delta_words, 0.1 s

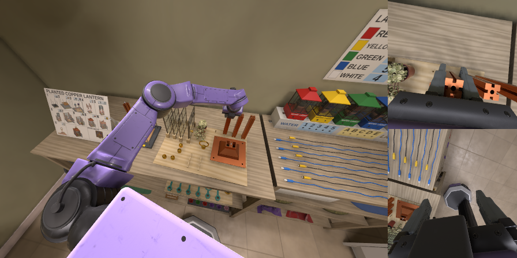R 611 294 80, 0 100 0, 32 0 -95, 94. L 207 525 544, 11 89 44, 97 0 -25, 28. Base. Head 26 50. Camera 693, 0 77 64, 100 0 0

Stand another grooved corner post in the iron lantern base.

R near 1 L left 2 up 32 near 1 tipaway 0 close 28 B500500500
